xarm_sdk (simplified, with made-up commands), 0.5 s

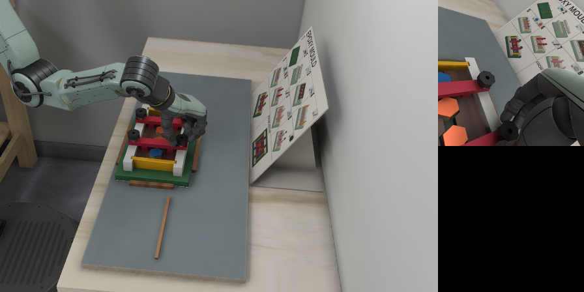R 635 -162 102, -1 0 -100, 81 58 0, 26, tips 20 32 149, 31 76 151, 9 77 150, -13 48 80. Base. Camera 681 -1146 892, 4 77 -64, 100 0 7
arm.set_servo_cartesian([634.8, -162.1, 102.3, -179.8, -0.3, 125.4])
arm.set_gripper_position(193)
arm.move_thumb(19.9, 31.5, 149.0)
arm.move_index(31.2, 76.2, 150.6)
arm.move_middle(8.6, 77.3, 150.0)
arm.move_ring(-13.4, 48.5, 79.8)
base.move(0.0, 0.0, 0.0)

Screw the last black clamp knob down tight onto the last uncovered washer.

arm.set_servo_cartesian([635.3, -162.0, 102.1, -179.7, -0.1, 103.0])
arm.set_gripper_position(50)
arm.move_thumb(24.0, 73.8, 132.5)
arm.move_index(27.8, 56.7, 142.9)
arm.move_middle(7.1, 59.3, 141.6)
arm.move_ring(-13.4, 48.5, 75.0)
